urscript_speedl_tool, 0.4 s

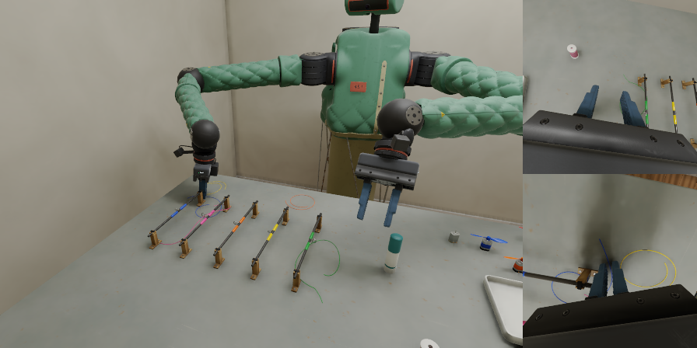R -205 491 855, -14 99 0, -2 0 100, 10. L 216 344 492, -32 79 -53, -86 0 51, 40. Camera 1304, -1 44 90, 100 2 0

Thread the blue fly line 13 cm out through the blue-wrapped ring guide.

speedl(in_tool([0.000, 0.000, 0.000, 0.00, 0.00, 0.00]), a=5) # right
rq_move(238) # right
speedl(in_tool([0.000, 0.000, 0.000, 0.00, 0.00, 0.00]), a=5) # left
rq_move(162) # left
